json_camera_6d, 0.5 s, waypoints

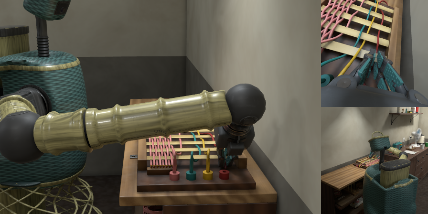R 164 123 1020, -4 55 83, 100 -1 5, 8. Base. Camera 432, 0 -97 -26
{"arm": {"position": [0.164, 0.123, 1.020], "rotation": [-0.036, -0.833, 0.552, 0.999, -0.008, 0.052], "gripper": 0.008}, "base": [0.000, 0.000, 0.000]}

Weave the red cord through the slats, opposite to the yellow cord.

{"arm": {"position": [0.161, 0.119, 0.975], "rotation": [-0.045, -0.678, 0.733, 0.999, -0.015, 0.047], "gripper": 0.000}, "base": [0.000, 0.000, -0.003]}
